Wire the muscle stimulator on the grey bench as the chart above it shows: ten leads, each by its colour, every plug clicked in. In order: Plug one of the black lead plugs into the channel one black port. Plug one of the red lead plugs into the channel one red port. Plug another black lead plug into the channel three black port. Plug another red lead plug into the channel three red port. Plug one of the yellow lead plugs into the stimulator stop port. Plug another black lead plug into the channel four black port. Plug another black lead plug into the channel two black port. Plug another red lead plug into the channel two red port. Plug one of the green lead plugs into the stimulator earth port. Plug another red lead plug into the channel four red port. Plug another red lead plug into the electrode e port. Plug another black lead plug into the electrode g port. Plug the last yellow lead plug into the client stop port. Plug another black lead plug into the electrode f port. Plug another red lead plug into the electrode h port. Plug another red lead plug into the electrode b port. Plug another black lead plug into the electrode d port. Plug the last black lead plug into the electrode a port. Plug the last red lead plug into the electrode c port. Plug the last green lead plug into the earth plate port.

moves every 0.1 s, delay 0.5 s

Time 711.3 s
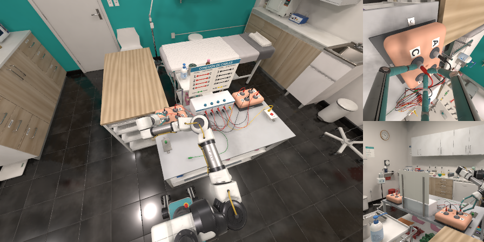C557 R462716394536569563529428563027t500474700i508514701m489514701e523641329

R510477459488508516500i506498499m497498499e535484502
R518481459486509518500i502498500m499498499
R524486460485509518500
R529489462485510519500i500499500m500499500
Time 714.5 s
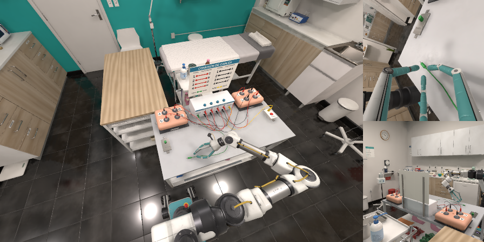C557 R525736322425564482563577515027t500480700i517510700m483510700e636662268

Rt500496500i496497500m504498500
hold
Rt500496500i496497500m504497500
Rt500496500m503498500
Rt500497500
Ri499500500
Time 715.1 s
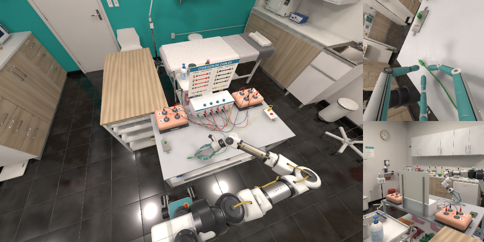C557 R526737321426564482563577515027t500480700i517510700m483510700e636662267

hold
hold
hold
R495500498500501500500
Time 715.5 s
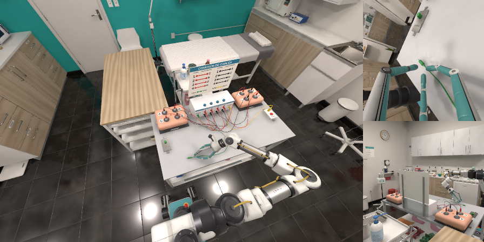C557 R526737321426564482563576515023t500474700i512507700m488507700e636662267

R489503497
R481506495500502500500
R476508493
R475509493500502500500
R478510493
R485511495
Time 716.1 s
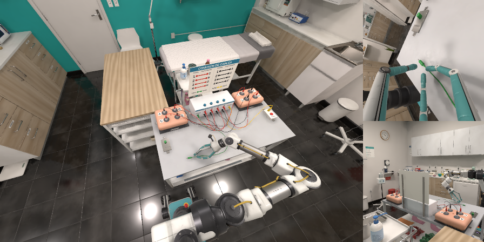C557 R525738321425564483563577515023t500473700i511507700m489506700e636662268

R491510497
R496508498
R498506498
hold
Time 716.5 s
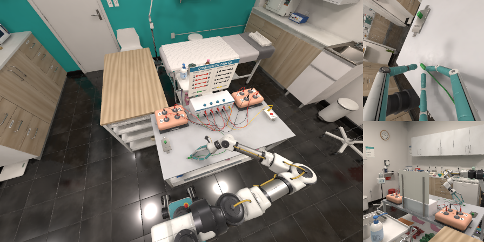C557 R517741319425564484563577513023t500473700i511507700m489506700e635663272

R499501499
hold
hold
Ri501501500m500501500
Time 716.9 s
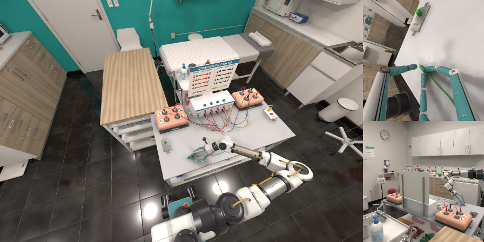C557 R515744319425564484563577513023t500473700i511507700m489506700e634664274

hold
Ri497499501m503499501
Rm504500501
hold
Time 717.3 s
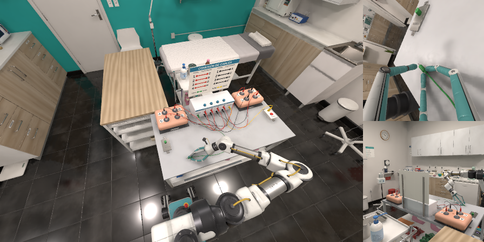C557 R515745319425564484563577513022t500473700i511506699m489506700e634664274

Ri496499500m505499500
Ri495498500m506499499
Ri494498499m508498498
Ri492497497
Ri492499498
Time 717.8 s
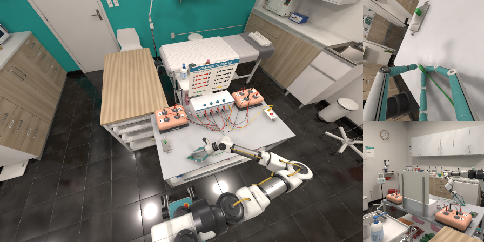C557 R515745319425564484563577513019t500473700i509505701m491505701e634664274

Ri492499498
Ri492500498
Ri492501498
hold
hold
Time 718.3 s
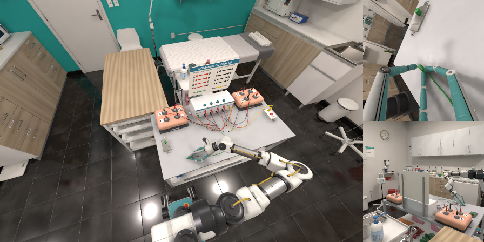C557 R515745319425564484563577513017t500473700i508504701m492504701e634664274

R499497499
R499495499
R496489499501499499500
R493483500501497498500
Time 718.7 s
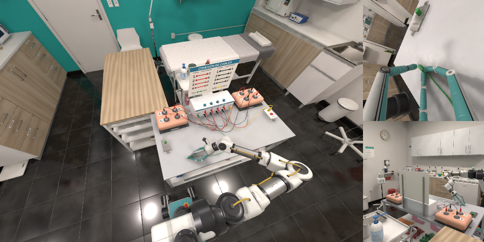C557 R515745319425564484563577513017t500473700i508504701m492504701e634664274

R488475502502493495500
R484470503503489492500
R482470505505486489500e485496533
R482474504505485488500
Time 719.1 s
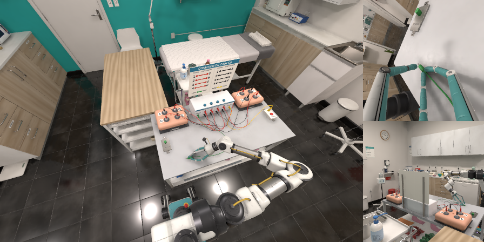C557 R515744319425564484563577513017t500473700i508505701m492504701e634664274

R486480504504487490500
R490486502503490492500
R494491501
hold
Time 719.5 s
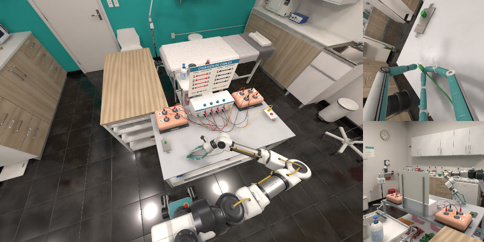C557 R512737319430569480566572520017t500473700i508505701m492504701e631663280

hold
hold
R497497499501498498500
R494494500502496496500
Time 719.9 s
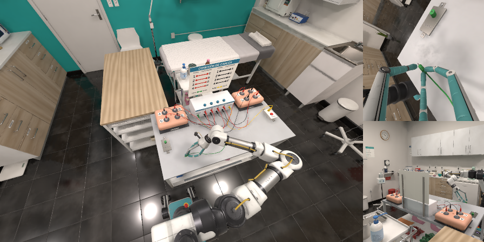C557 R509731320442577474570564533017t500473700i508505701m492504701e626662289

R489489502503492492500
R484484504505489489500
R480480505506486486500
R477479505508484484500
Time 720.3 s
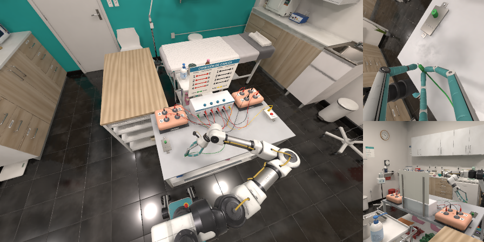C557 R508730320443578474570563534017t500473700i508505701m492504701e626661290

R476479506509484483500
R475479506510485483500
R474480506511485483500e449475539
R473480507512486483500
